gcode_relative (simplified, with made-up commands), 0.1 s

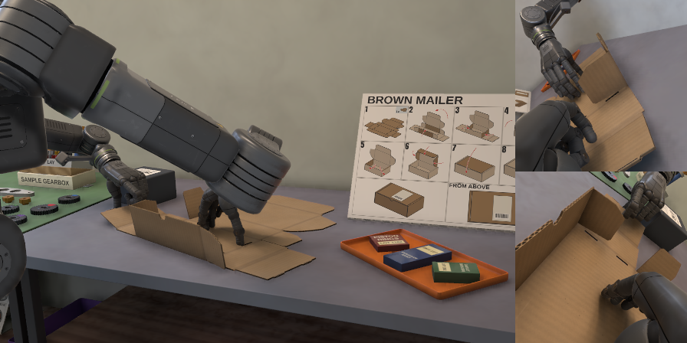R 480 -37 14, 1 4 -100, 4 100 4, 96, tips 16 -12 122, 21 106 124, 4 106 125, -13 107 122, -28 104 102. L 456 247 11, -1 -30 -95, 2 95 -30, 28, tips 16 -17 106, 16 -77 107, 6 -43 74, -10 -40 66, -22 -39 60. Base. Camera -356 -943 427, 71 67 -22, 68 -73 -4

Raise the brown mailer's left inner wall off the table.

T1 G91 G1 X0.0 Y0.0 Z0.0 A0.0 B0.0 C0.0 S87.5
T2 G91 G1 X0.0 Y-4.0 Z9.8 A-3.4 B0.2 C0.0 S28.5
